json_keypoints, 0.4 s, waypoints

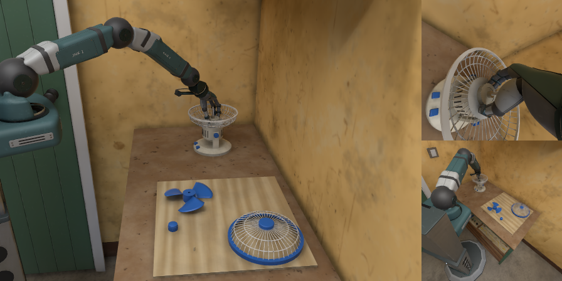R 794 136 146, 13 -21 -97, 88 48 1, 53, tips 14 12 125, 24 81 126, 6 81 125. Base. Camera -33 -1189 777, 47 77 -43, 85 -52 1
{"arm": {"points": [779.0, 161.5, 261.8, 762.1, 118.2, 145.3, 826.5, 153.2, 146.0], "thumb": [14.0, 12.5, 124.5], "index": [23.8, 80.8, 125.5], "middle": [6.4, 80.7, 124.9]}, "base": [0.0, 0.0, 0.000]}

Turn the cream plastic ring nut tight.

{"arm": {"points": [758.9, 175.3, 254.7, 772.8, 119.1, 146.3, 812.9, 153.8, 146.5], "thumb": [15.6, 20.1, 124.1], "index": [23.7, 76.4, 125.1], "middle": [6.4, 77.3, 125.1]}, "base": [-0.1, 0.0, 0.000]}
